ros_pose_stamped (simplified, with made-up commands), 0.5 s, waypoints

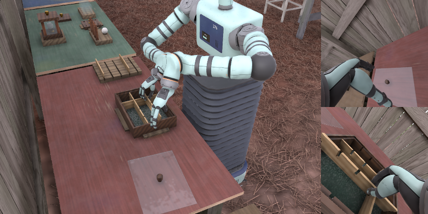R 427 -15 64, 5 2 -100, 100 -7 5, 8, tips 12 30 105, 17 51 105, 4 50 105. L 535 326 232, 0 0 -100, -81 -58 0, 81, tips 13 10 103, 18 -89 104, 3 -90 105. Base. Camera 912 1065 922, -36 -70 -61, -89 46 0
right_pose: {position: {x: 0.4272, y: -0.0152, z: 0.0642}, orientation: {x: 0.732, y: 0.680, z: 0.028, w: 0.009}}
right_gripper: {position: 0.0080}
right_thumb: {thumb_x: 0.0125, thumb_y: 0.0298, thumb_z: 0.1048}
right_index: {index_x: 0.0175, index_y: 0.0510, index_z: 0.1052}
right_middle: {middle_x: 0.0036, middle_y: 0.0498, middle_z: 0.1055}
left_pose: {position: {x: 0.5350, y: 0.3258, z: 0.2324}, orientation: {x: -0.889, y: 0.458, z: 0.001, w: 0.001}}
left_gripper: {position: 0.0806}
left_thumb: {thumb_x: 0.0127, thumb_y: 0.0103, thumb_z: 0.1033}
left_index: {index_x: 0.0178, index_y: -0.0890, index_z: 0.1043}
left_middle: {middle_x: 0.0034, middle_y: -0.0895, middle_z: 0.1052}
base: {forward: 0.0000, left: 0.0000, turn_left: 0.000}

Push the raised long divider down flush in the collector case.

right_pose: {position: {x: 0.4276, y: -0.0152, z: 0.0623}, orientation: {x: 0.732, y: 0.680, z: 0.028, w: 0.009}}
right_gripper: {position: 0.0000}
right_thumb: {thumb_x: 0.0128, thumb_y: 0.0355, thumb_z: 0.1032}
right_index: {index_x: 0.0176, index_y: 0.0450, index_z: 0.1045}
right_middle: {middle_x: 0.0036, middle_y: 0.0457, middle_z: 0.1043}
left_pose: {position: {x: 0.5350, y: 0.3259, z: 0.2324}, orientation: {x: -0.889, y: 0.458, z: 0.001, w: 0.001}}
